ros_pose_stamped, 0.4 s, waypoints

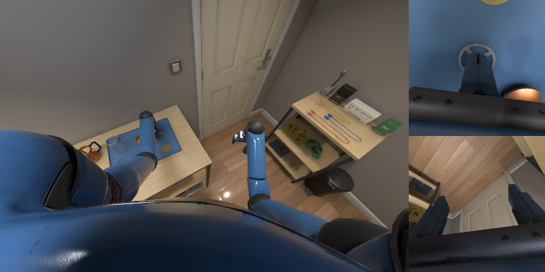R 517 -139 1034, 20 4 -98, -9 100 2, 94. L 529 434 902, -1 0 -100, -77 64 1, 3. Base. Camera 97 13 1749, 51 9 -86, 18 -98 0
right_pose: {position: {x: 0.5166, y: -0.1386, z: 1.0344}, orientation: {x: -0.042, y: 0.994, z: 0.014, w: 0.102}}
right_gripper: {position: 0.0940}
left_pose: {position: {x: 0.5286, y: 0.4341, z: 0.9016}, orientation: {x: 0.426, y: -0.905, z: -0.002, w: 0.003}}
left_gripper: {position: 0.0034}
base: {forward: 0.0000, left: 0.0000, turn_left: 0.000}

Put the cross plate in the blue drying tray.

right_pose: {position: {x: 0.5164, y: -0.1380, z: 1.0338}, orientation: {x: -0.038, y: 0.994, z: 0.015, w: 0.103}}
left_pose: {position: {x: 0.5286, y: 0.4341, z: 0.8976}, orientation: {x: 0.426, y: -0.905, z: -0.002, w: 0.003}}
left_gripper: {position: 0.0254}
base: {forward: -0.0001, left: -0.0001, turn_left: 0.000}
